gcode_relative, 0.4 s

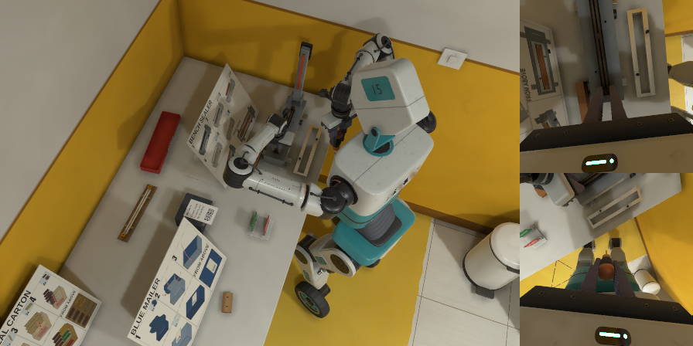R 225 -10 298, -9 -5 -99, -15 -99 6, 29. L 434 77 91, 11 -21 -97, -88 -47 0, 15. Base. Camera -275 925 1788, 34 -36 -87, -68 -73 4

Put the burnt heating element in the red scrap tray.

T1 G91 G1 X0.0 Y0.0 Z0.0 A0.0 B0.0 C0.0 S0.2
T2 G91 G1 X-20.2 Y31.9 Z44.9 A0.1 B-0.1 C-2.3 S0.0
